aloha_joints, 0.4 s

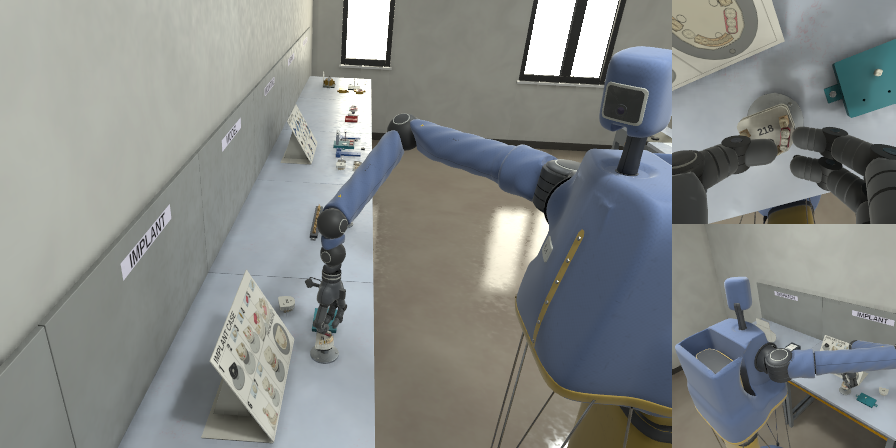R joints 94 50 -121 111 -60 -6 -98, 671 -309 91, 2 6 -100, -42 -91 -7, 12, tips 0 -18 159, 15 17 160, -15 17 161. Torso joints 831. Base. Camera 607 1045 1139, 3 -89 -45, -100 -6 4
[1.645, 0.880, -2.104, 1.933, -1.043, -0.108, -1.707, 0.08, 0.000, -0.018, 0.159, 0.015, 0.017, 0.160, -0.015, 0.017, 0.161, 0.831, 0.000, 0.000, 0.000]

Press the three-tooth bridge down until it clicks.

[1.629, 0.908, -2.087, 1.956, -0.996, -0.112, -1.704, 0.08, 0.000, -0.018, 0.159, 0.015, 0.017, 0.160, -0.015, 0.017, 0.161, 0.831, 0.000, 0.000, 0.000]
